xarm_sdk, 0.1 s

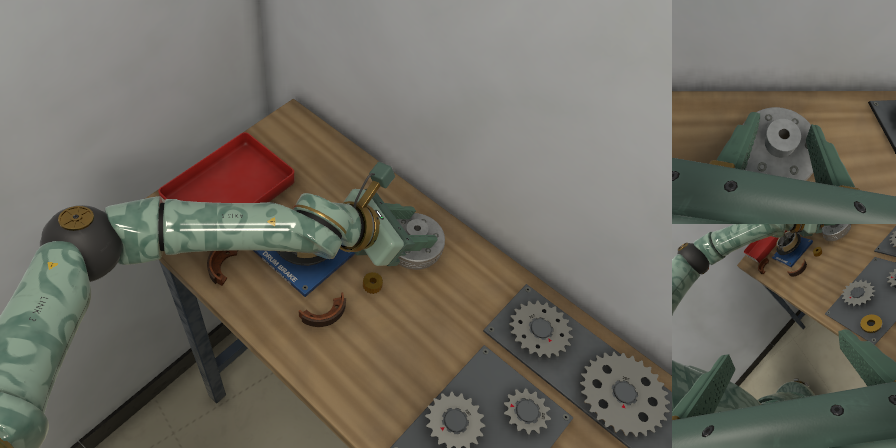R 392 -57 1081, 16 77 -62, 87 -41 -29, 110. L 743 318 869, 82 -13 -55, -15 -99 1, 50. Camera 279 -40 1673, 37 44 -82, 79 -61 3
right.set_servo_cartesian([391.7, -57.1, 1080.7, -154.9, -47.0, 45.8])
right.set_gripper_position(850)
left.set_servo_cartesian([742.5, 317.8, 869.4, 179.3, -56.4, -8.2])
left.set_gripper_position(387)

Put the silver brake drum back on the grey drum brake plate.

right.set_servo_cartesian([391.5, -57.2, 1080.7, -154.8, -47.1, 45.8])
left.set_servo_cartesian([742.7, 317.4, 864.7, 179.3, -56.4, -8.2])
